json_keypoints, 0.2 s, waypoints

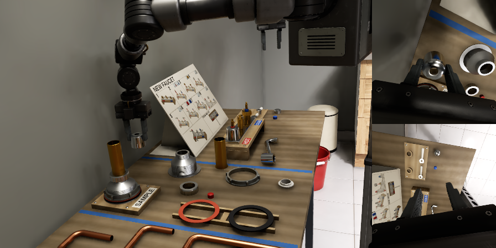R 400 -329 317, 0 0 -100, -82 -57 0, 50. L 604 329 125, 1 1 -100, -92 -39 -1, 45. Base. Camera -238 1139 553, 58 -75 -33, -81 -58 -10
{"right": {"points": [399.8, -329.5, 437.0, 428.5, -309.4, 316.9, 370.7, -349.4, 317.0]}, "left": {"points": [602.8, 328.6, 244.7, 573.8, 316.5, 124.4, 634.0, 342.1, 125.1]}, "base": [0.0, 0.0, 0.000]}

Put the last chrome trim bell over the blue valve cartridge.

{"right": {"points": [399.6, -329.4, 436.2, 428.1, -308.8, 316.2, 371.0, -349.8, 316.2]}, "left": {"points": [576.9, 297.9, 354.7, 551.9, 286.7, 234.6, 602.7, 308.9, 234.8]}, "base": [0.0, 0.0, -0.001]}
